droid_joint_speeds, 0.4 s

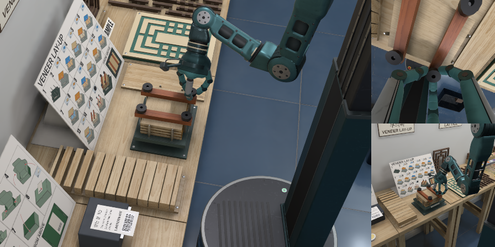R joints 27 -2 110 43 -111 94, 354 -59 139, 0 0 -100, -27 -96 0, 25, tips 0 -20 152, 18 10 152, -18 11 152. Torso joints 828. Base. Camera 479 1251 1487, -6 -66 -75, -100 1 7

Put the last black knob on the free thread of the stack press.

[0.01, -0.02, -0.05, -0.01, 0.06, -0.05, 0.93, 0.000, 0.000, 0.000, 0.000, 0.000, 0.000, 0.000, 0.000, 0.000, 0.000, 0.000, 0.000, 0.000]
